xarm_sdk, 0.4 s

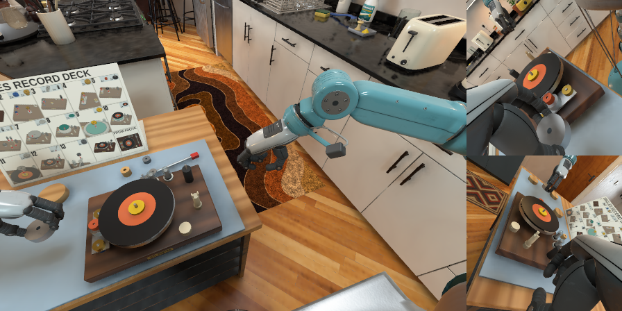R 407 -176 172, 0 0 -100, 35 94 0, 10, tips 18 29 106, 18 65 107, 6 43 75. L 435 317 133, 0 1 -100, -7 100 1, 40, tips 15 -19 124, 24 -74 125, 6 -74 125. Base. Head -18 49. Camera 143 -24 560, 63 -20 -75, -30 -95 0
right.set_servo_cartesian([407.5, -176.4, 172.0, -179.8, -0.1, 159.4])
right.set_gripper_position(89)
right.move_thumb(17.8, 29.2, 106.3)
right.move_index(17.7, 64.9, 107.5)
right.move_middle(6.2, 43.5, 74.6)
left.set_servo_cartesian([435.1, 316.6, 133.1, 179.3, 0.2, -175.7])
left.set_gripper_position(358)
left.move_thumb(14.7, -18.8, 124.2)
left.move_index(23.8, -74.2, 125.2)
left.move_middle(6.0, -74.3, 124.7)
base.move(0.0, 0.0, 0.0)
head.move(-17.8, 48.6)

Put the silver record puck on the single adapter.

right.set_servo_cartesian([407.4, -176.5, 171.8, -179.8, -0.1, 159.4])
right.set_gripper_position(88)
right.move_thumb(18.2, 28.6, 106.2)
right.move_index(17.7, 64.9, 107.4)
right.move_middle(6.1, 43.5, 74.7)
left.set_servo_cartesian([436.4, 220.2, 155.5, 179.7, 0.2, -175.8])
left.set_gripper_position(226)
left.move_thumb(16.4, -41.9, 118.5)
left.move_index(22.5, -61.9, 122.5)
left.move_middle(6.3, -62.8, 121.0)
base.move(0.0, 0.1, 0.0)
